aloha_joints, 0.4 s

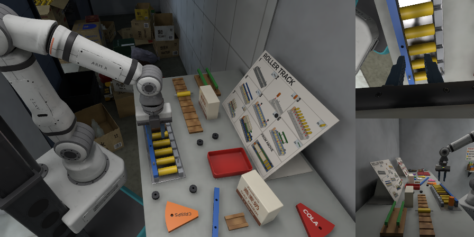R joints 54 -13 133 0 60 85, 230 -234 114, 0 -1 -100, 67 -74 1, 32. Torso joints 360. Base. Camera -152 -588 683, 60 41 -69, 56 -83 -1
[0.938, -0.224, 2.316, -0.008, 1.040, 1.475, 0.29, 0.360, 0.000, 0.000, 0.000]

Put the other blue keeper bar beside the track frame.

[0.648, -0.282, 2.390, 0.000, 1.030, 1.692, 0.29, 0.360, 0.000, 0.000, 0.000]
